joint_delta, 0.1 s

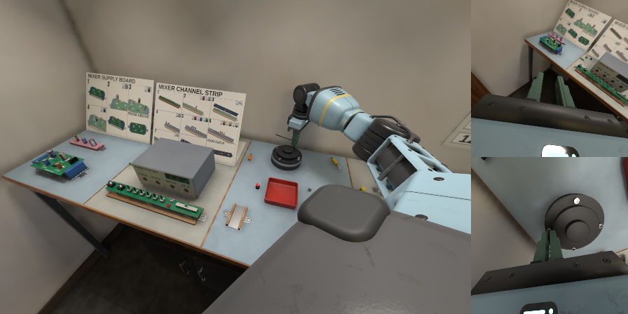R joints 81 65 -48 53 72 -93 -29, 481 -664 81, 0 -1 -100, -21 98 -1, 4. L joints 55 79 -27 121 63 -37 -156, 551 350 263, 85 -34 -41, -37 -93 0, 25. Torso joints 449. Base. Head -40 40. Camera 153 -55 534, 59 -49 -64, -64 -76 0

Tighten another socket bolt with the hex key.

R500496505491495498733496 L500500500500500500500500 B500500500 E501500
